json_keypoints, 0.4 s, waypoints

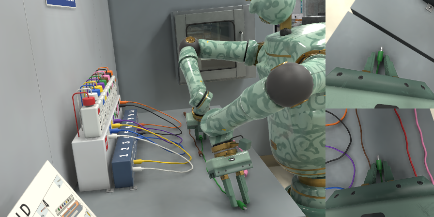R 396 -166 15, -2 -50 -86, -100 4 0, 20. L 371 364 15, -15 47 -87, 95 30 0, 26. Base. Camera 561 1211 504, -2 -97 -25, -99 4 -9
{"right": {"points": [398.2, -105.3, 119.0, 416.4, -166.5, 15.4, 376.2, -165.1, 15.4]}, "left": {"points": [388.2, 307.3, 119.7, 392.7, 370.9, 15.4, 348.8, 357.2, 15.3]}, "base": [0.0, 0.0, 0.000]}

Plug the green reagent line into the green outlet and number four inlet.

{"right": {"points": [397.7, -105.9, 118.2, 406.9, -166.2, 14.3, 386.7, -165.7, 14.2]}, "left": {"points": [388.2, 306.9, 117.7, 380.1, 367.5, 13.9, 361.0, 361.4, 13.8]}, "base": [0.0, 0.1, 0.000]}
